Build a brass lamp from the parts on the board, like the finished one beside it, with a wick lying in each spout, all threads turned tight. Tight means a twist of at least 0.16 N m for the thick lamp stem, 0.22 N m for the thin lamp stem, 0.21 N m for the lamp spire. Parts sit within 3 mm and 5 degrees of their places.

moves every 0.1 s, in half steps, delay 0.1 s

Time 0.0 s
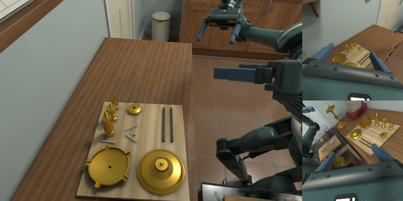C545 R558594420460547421419523554110e616624499 L541566336427537557568536564110e578604257

hold
B500499505
B501495516
B503491532
B504486548
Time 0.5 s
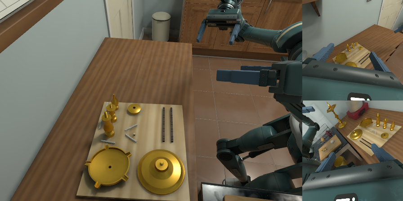C545 R556594418464547420417523551110e610624499 L542566333424537554565536567110e583604255

B505483560
B506481567
B507480571
B507481570
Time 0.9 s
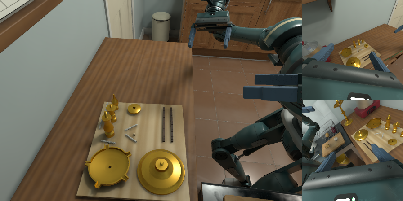C545 R547594407480547414409523534110e585624498 L550566321415537538551536578110e605604253

B506482564
B505485555
B503488543
B502492528
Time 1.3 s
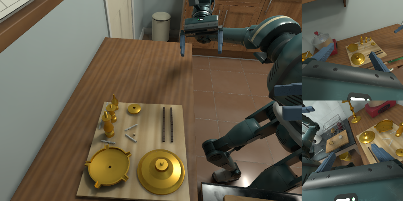C545 R541594397495547412404523518110e563624492 L559566313410537524537536586110e625604255

B501497513
B502499510
B505497521
B510494538
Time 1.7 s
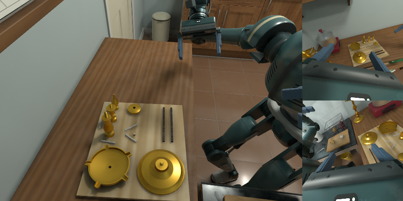C545 R540594393499547412403522513110e557624489 L562566310409537519533536587110e630604255

B514492553
B516491563
B517490569
B518490571
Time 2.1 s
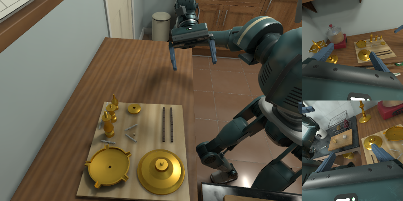C545 R533594376515547413403523496110e533624474 L570566298407537503517536592110e647604257

B517491568
B515492561
B512493549
B508495535
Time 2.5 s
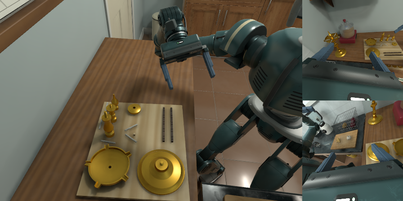C545 R530594358531548417405523478110e512624454 L580566288408537486500536593110e663604261

B504497520
hold
hold
hold
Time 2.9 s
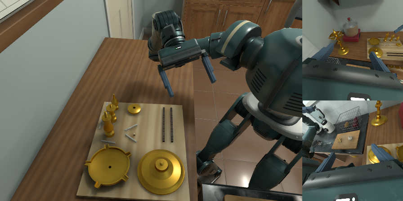C545 R530594355533547419406523475110e509624450 L582566287409537482497536593110e667604263

hold
hold
R474514506510488506460
R446528509522474514460
R422540513532464520460
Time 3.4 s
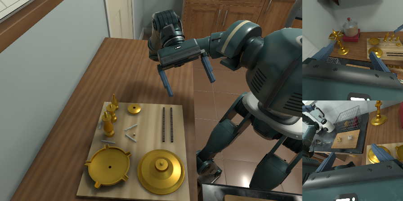C545 R526596356536552423407521470104e508623447 L583566287409537482497536593110e666604262

R410546517538460526460
R404548519538458530461e479444450
R400546519536456532500e482430462
R396546521534458534500e486424466
